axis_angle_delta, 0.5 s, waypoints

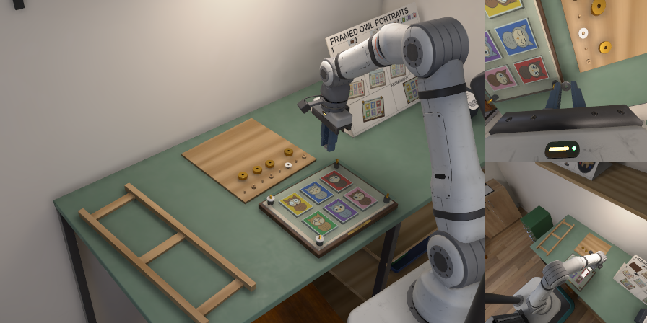R 564 -111 85, 1 0 -100, 99 -11 1, 18. Base. Camera -319 810 1032, 63 -46 -63, -58 -81 0

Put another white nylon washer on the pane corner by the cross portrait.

position: -3.0 -1.2 -1.4; rotation: -0.02 0.03 1.00 9.2; gripper: 0.9
base: 0.0 0.0 0.0
